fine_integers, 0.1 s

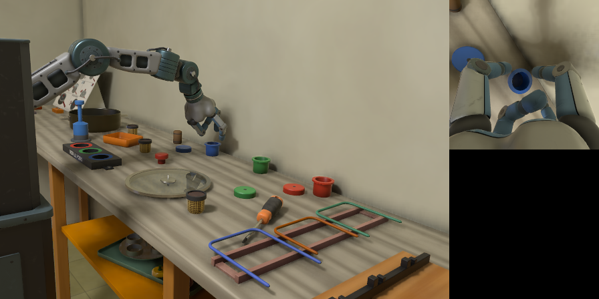R 165 -752 74, 15 -54 -83, -96 -26 0, 68, tips 0 -44 158, 33 0 157, 0 43 158, 24 0 98. Base. Camera -947 63 370, 76 -60 -24, -61 -79 4
16483,-75176,7418,21519,-16407,6596,6784,0,-4359,15764,3280,0,15735,0,4325,15780,2356,0,9832,0,0,0

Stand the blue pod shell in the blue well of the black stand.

16465,-75278,7261,21510,-16401,6608,6746,0,-4342,15760,3291,0,15791,0,4348,15801,2346,0,9829,4,0,0
